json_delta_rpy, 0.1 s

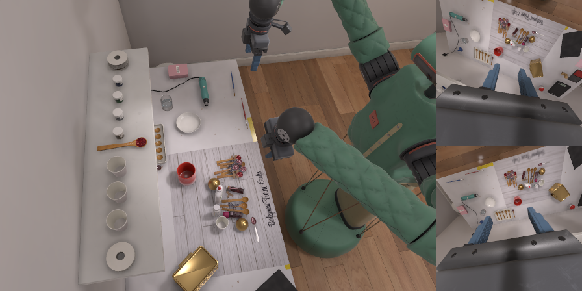R 650 -192 1520, 7 0 -100, 0 100 0, 76. L 661 121 1459, 11 -27 -96, -7 96 -28, 40. Camera 906 576 2304, -10 -49 -86, -99 16 2

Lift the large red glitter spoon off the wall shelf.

{"right": {"position": {"x": 21.1, "y": 8.5, "z": -5.3}}, "left": {"position": {"x": 5.8, "y": -6.2, "z": -5.5}, "rotation": {"roll": -2.4, "pitch": -1.1, "yaw": 0.8}}}
